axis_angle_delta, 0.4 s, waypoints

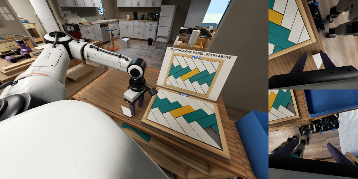R 345 -293 252, 0 0 -100, 0 -100 0, 128. L 351 268 68, 1 -1 -100, -99 -13 -1, 58. Base. Head 46 42. Camera 128 60 494, 52 53 -67, 72 -70 0

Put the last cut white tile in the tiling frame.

right position: 0.0 0.0 -0.1; rotation: -0.96 0.26 -0.06 0.1
left position: -2.8 5.0 -3.0; rotation: 0.03 0.04 1.00 12.6
base: 0.0 0.0 0.0
